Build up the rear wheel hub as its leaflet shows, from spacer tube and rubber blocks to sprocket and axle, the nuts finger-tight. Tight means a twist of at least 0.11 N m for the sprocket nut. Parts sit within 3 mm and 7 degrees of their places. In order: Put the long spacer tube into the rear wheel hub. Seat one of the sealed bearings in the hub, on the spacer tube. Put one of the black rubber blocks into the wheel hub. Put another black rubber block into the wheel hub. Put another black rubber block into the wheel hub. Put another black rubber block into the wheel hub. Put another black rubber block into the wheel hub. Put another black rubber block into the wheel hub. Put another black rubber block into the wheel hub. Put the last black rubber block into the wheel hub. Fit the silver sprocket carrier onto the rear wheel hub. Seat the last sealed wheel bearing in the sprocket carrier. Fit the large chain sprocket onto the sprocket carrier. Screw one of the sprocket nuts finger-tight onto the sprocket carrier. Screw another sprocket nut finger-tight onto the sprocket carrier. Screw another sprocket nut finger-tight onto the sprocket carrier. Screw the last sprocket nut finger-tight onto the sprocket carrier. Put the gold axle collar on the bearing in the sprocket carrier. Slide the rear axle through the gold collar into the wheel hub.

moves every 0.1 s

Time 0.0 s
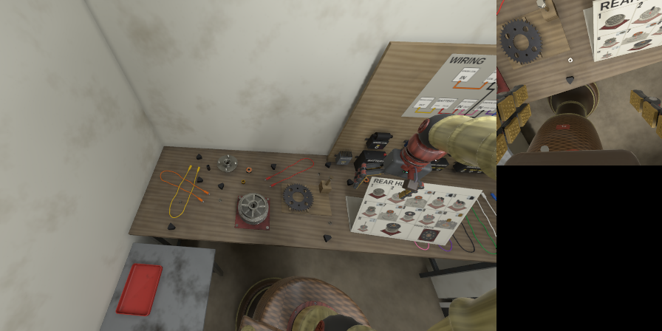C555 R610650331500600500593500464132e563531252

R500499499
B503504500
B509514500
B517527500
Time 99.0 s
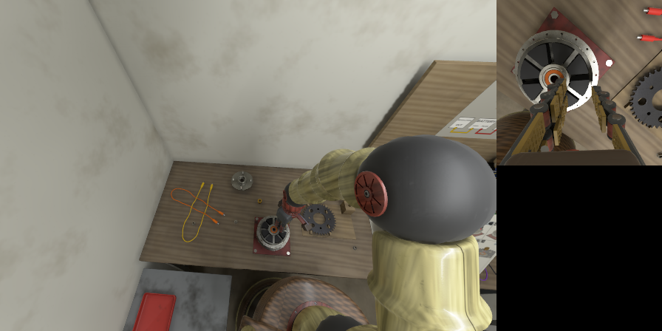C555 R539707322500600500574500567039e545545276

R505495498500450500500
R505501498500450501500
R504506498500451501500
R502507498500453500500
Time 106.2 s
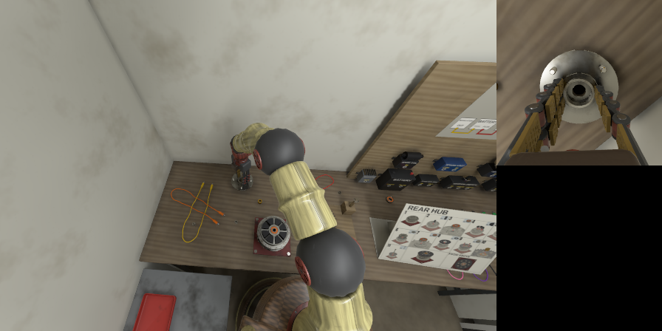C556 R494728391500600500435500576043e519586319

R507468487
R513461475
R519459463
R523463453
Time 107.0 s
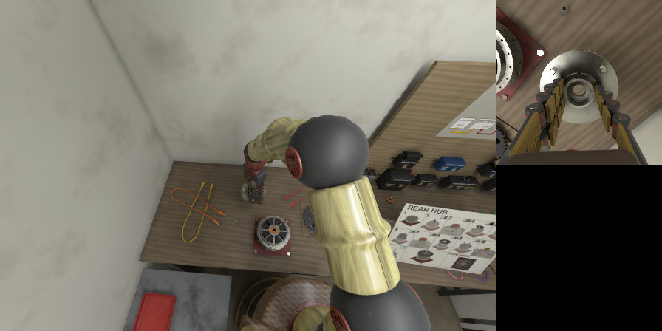C556 R509703359500600501435499576043e531555293

R528481443
R528483443
R529487442
R528491444
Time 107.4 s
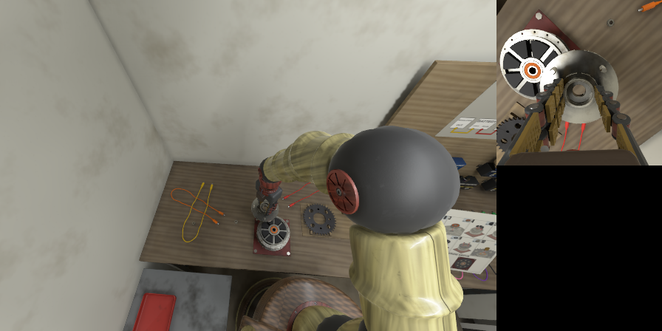C556 R521697336500600501435499576043e538543275

R524500452
R518508464
R511513478
R505512490
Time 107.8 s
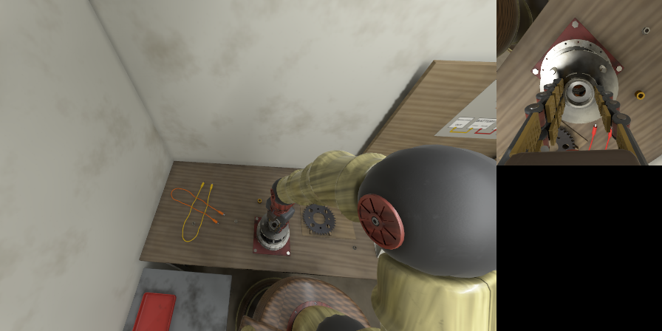C555 R529701321500600501435500576043e541541270

hold
R501500497
hold
hold
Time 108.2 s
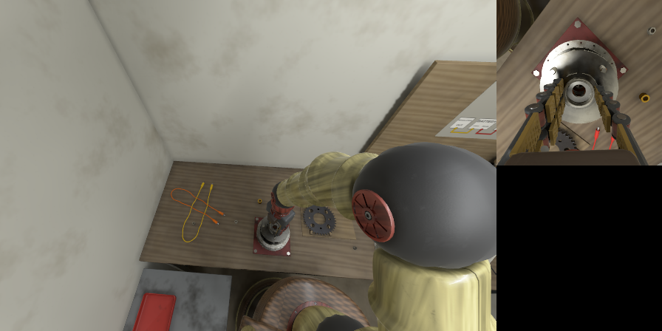C556 R529703319500600500435500576043e541542270

hold
hold
hold
hold
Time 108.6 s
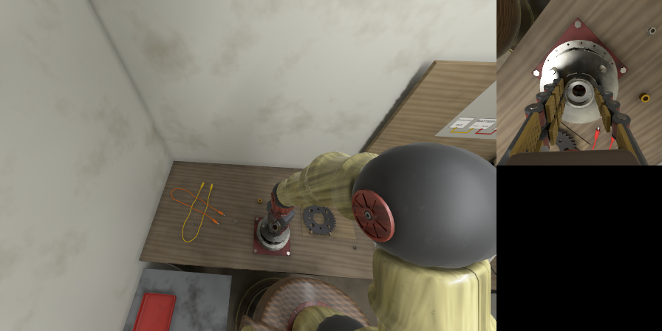C555 R529703319500600500435500576043e541542270

R500502499
R501506499
R501504499
hold
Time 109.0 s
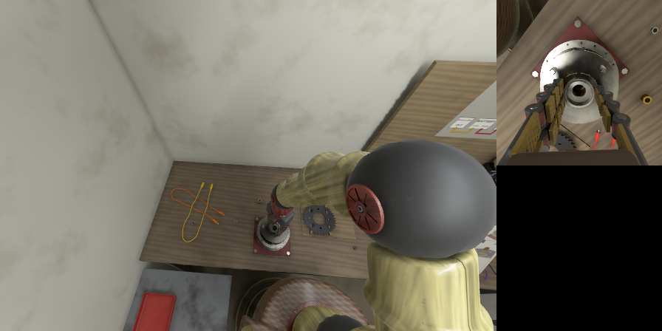C556 R529705319500600500435500576043e541543272

hold
R500500498
R500504499
R501506499
